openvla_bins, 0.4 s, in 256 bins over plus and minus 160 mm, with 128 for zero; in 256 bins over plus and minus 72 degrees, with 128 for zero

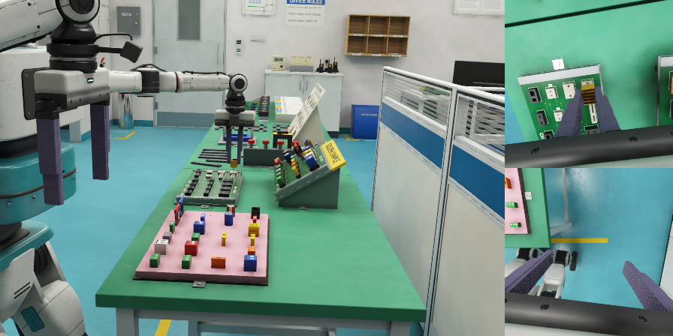R -256 22 802, -3 97 24, -19 23 -96, 128. L -62 -27 1824, -3 97 24, 100 4 -3, 21. Base. Camera 1280, 3 -97 -24

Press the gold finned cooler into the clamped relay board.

128 128 128 128 128 128 255 126 139 132 128 128 128 0 128 128 128
